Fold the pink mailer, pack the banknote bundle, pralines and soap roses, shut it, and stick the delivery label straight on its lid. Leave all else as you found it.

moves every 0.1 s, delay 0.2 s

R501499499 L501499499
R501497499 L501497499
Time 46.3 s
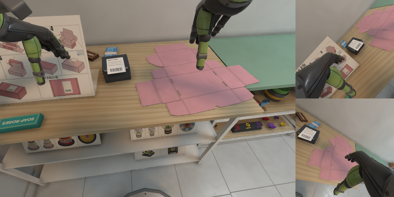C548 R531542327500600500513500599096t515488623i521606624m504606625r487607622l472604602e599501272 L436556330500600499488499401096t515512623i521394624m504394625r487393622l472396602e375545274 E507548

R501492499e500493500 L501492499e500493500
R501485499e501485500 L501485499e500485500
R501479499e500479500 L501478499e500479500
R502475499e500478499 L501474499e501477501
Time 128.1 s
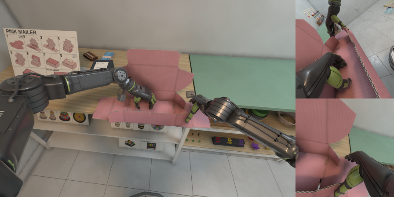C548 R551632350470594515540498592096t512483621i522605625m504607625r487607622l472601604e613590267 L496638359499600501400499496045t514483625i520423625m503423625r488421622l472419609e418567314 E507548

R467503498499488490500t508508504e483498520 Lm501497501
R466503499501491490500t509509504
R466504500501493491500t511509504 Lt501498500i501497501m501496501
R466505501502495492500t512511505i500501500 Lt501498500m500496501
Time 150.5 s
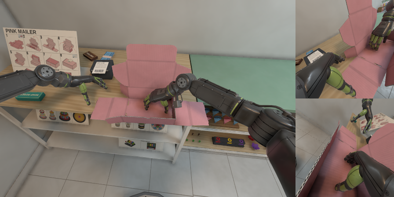C548 R513639355500600500403500525084t515497624i521596625m504594625r488597622l472597606e585581295 L439623366537592488447510416096t515512623i521398626m504394625r488393622l472396602e382559285 E507548

R503514495499503499500t501502500
R504514494
R504515493498502499500t503503501m499505501
R503515492498503499500t504503501
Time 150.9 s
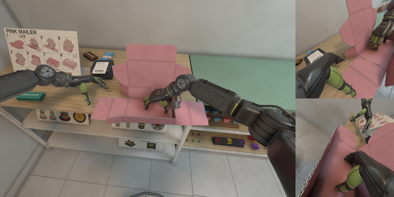C548 R512639355500600501404500527084t512496624i521596625m505594624r488597622l472597606e585581296 L438623366537592488447510416096t515512623i521398626m504394625r488393622l472396602e382560286 E507548

Rt506503501m499505502
hold
Rt509503501m500505502
Rt510503502m500505502
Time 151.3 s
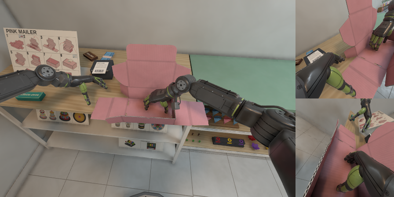C548 R512639355500600501404500530084t510497624i521596625m504595624r488597622l472597606e586581295 L438623366537592488447510416096t515512623i521398626m504394625r488393622l472396602e382560286 E507548

Rt511503502
Rt512503502
Rt513503501m500506502 L501500500
Rt514503501 L502500500
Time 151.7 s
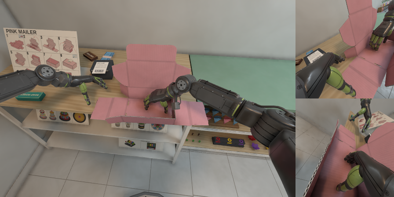C548 R512639355500600502404499529083t510498624i521596625m504595625r488597622l472597606e587581295 L438623366537592488447510416096t515512623i521398626m504394625r488393622l472396602e382560286 E507548

hold
Rt512503500m499506501 L501499500
Rt512503500
hold
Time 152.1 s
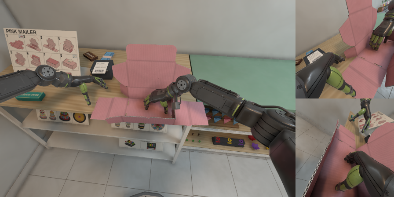C548 R512638355500600502404499529084t514497625i521596625m505595626r488597622l472597606e586581295 L439623366537592488447510416096t515512623i521398626m504394625r488393622l472396602e382560286 E507548

Rm499506501 L503502506
Rt510504501 L506509517499500501500e514503519
Rm499506501 L509514526
Rt509504501 L510516532499500501500
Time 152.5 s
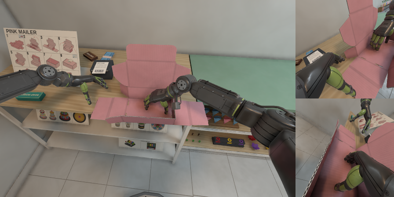C548 R513639355500600502404499529084t516497624i521596625m504596625r488597622l472597606e587581295 L439624369537592488447510416096t515512623i521398626m504394625r488393622l472396602e383560287 E507548

Rt508505501m499507501 L513518530497500500500
L518515526496500497500
L523511517495500493500
Rt507505500 L529507506493501489500
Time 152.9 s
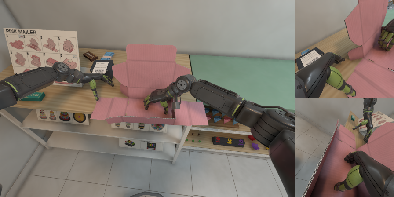C548 R512639355500600502404499529084t517497625i521596625m504596625r488597622l472597606e586581295 L444632381537592484447507416096t515512623i521398626m504394625r488393622l472396602e394565299 E507548

L525503494495501491500
Rt506505500 L514500482499500498500
Rt506505501 L502498474502500504500
Rt505505501 L498500467504501508500i502497499
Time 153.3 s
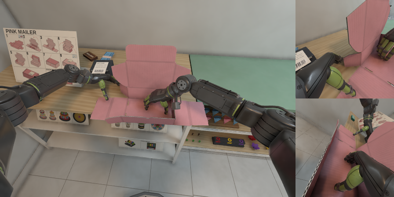C548 R512639354500600501404499529084t517497624i521596625m504596625r488597622l472597606e586581295 L454634382548585477447507415096t515512623i520397625m504394625r488393622l472396602e404572305 E507548

L499501464504503510500i503499500
L501500462504505510500i507500501
Rt505507501 L500497470505504510500i504498500
Rm499507500 L508498473504507509500
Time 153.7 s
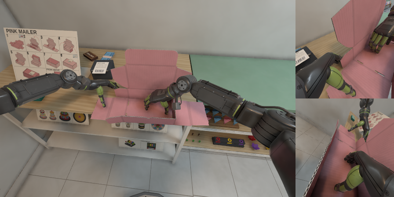C548 R513639355499600502404499529084t516497624i521596625m504595625r488597622l472597606e587581295 L453634369538591482446506416096t515512623i520394624m504394625r488393622l472396602e392567296 E507548

Rt505505501 L518498479503508509500
L527499487504508508500i501500500
L526500492504504505500t500490501i499505501m500510500r500510500l500507504
Rt505506502 L517499492504499502500i499505501
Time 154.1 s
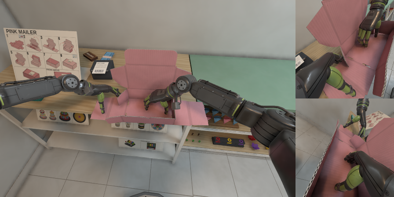C548 R513639355500600501404500529084t516498624i521596625m503596625r488597622l472597606e587581295 L457633360524596486438504422096t515512623i522395624m504394625r488393622l472396602e387560293 E507548

Rt504506502m500507501 L503497489504493499500i499504500m500505500r500504500e493489493
L487496485504488496500i500499499m500503500r500502500l500499500
L478496483504484494500l500501500
L477497483504483493500m500502500l500501500
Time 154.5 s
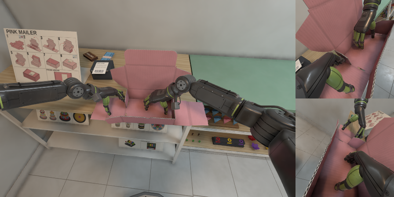C548 R512639355500600501404500530084t516498625i521596625m504596625r488597622l472597606e586581295 L461633356522597493442508419084t515502624i520405627m504402625r488401622l472403606e387557294 E507548

L482497484505484494500l500501500
Rt503505500 L489499486507486496500t500497501i501493498l500500501
Rm500507502 L494499489509486498500t500492501i500495499m500502500
L496499490510486498500t500501500i500496498m499500500
